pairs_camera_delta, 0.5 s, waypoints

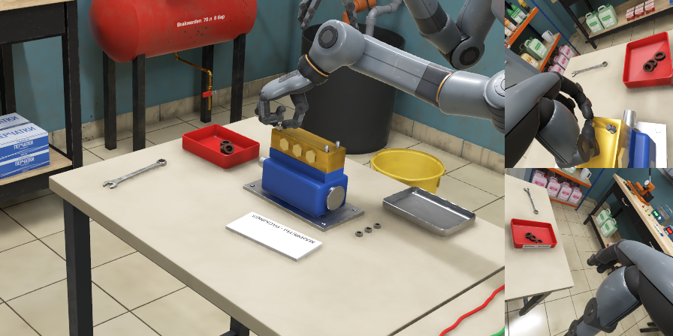R 179 -335 1960, -5 90 43, -100 -6 0, 96, tips 17 -13 122, 29 106 123, 6 107 125, -18 107 121. L 52 -79 1684, -4 90 43, 99 10 -10, 1, tips 17 -33 106, 25 -57 108, 6 -44 72, -13 -40 64. Base. Camera 787, 5 -90 -43

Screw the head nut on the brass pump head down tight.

R: position x=-1 y=+0 z=+1 | L: position x=-2 y=+0 z=+2 rotation rx=-2.6 ry=+50.5 rz=+23.7 grip=-1 thumb thumb_x=+2 thumb_y=-15 thumb_z=-7 index index_x=-1 index_y=+15 index_z=-10 middle middle_x=+0 middle_y=+0 middle_z=-5 ring ring_x=+0 ring_y=+0 ring_z=-5 | base forward=+0 left=+0 turn_left=+0.0
